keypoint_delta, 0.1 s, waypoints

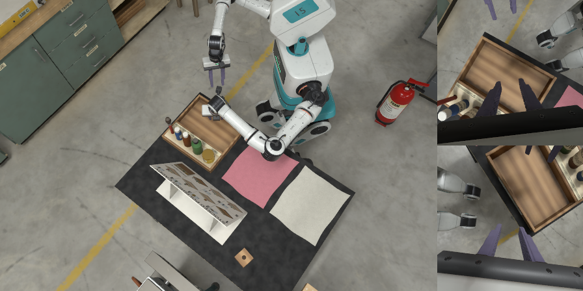R -83 1571 1050, -2 98 -20, -98 -6 -19, 45. L -88 1563 848, -6 96 28, 100 6 2, 45. Base. Camera 1698, -4 91 41, 100 5 0

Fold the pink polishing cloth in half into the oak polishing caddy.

R501510490511491474510497482 L524514483503490526503495518 B500500500
